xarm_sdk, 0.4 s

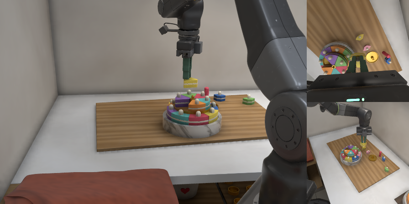R 539 -382 147, 1 0 -100, 28 -96 1, 11. Base. Camera -46 599 462, 56 -76 -34, -80 -59 0
arm.set_servo_cartesian([539.2, -382.3, 146.9, 179.7, -0.4, 16.4])
arm.set_gripper_position(84)
base.move(0.0, 0.0, 0.0)

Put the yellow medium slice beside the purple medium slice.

arm.set_servo_cartesian([495.1, -292.1, 178.5, 180.2, -0.1, 57.1])
arm.set_gripper_position(0)
base.move(-0.1, -0.1, 0.0)
